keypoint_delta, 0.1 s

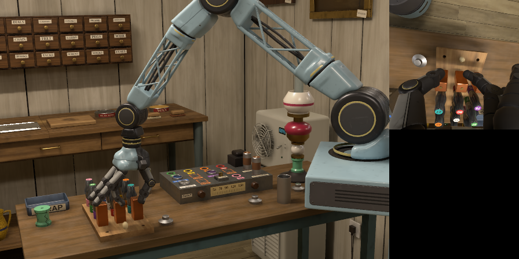R -219 555 1534, -5 100 -1, -90 -5 -44, 42, tips 0 -34 176, 30 125 157, 0 31 178, -30 123 159. Base. Camera 669, -1 21 98, 100 3 0

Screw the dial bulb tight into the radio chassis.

R483524482500501506497499492t500500500i500500500m500500500r500503498 B500500500
